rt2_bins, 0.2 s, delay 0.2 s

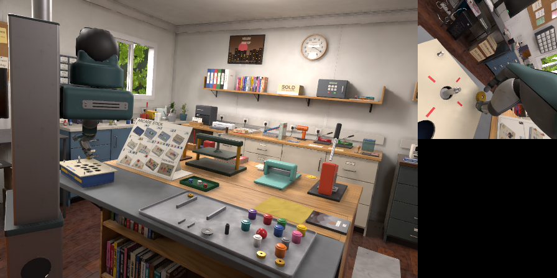R 176 635 80, 27 7 -96, -17 99 3, 14, tips 15 26 124, 15 68 125, 7 43 74. Base. Camera -138 -836 452, 58 80 -16, 82 -57 9

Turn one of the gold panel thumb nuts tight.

0 128 128 128 128 127 128 207 128 128 128 128 128 128 128 128 128 128 128 128
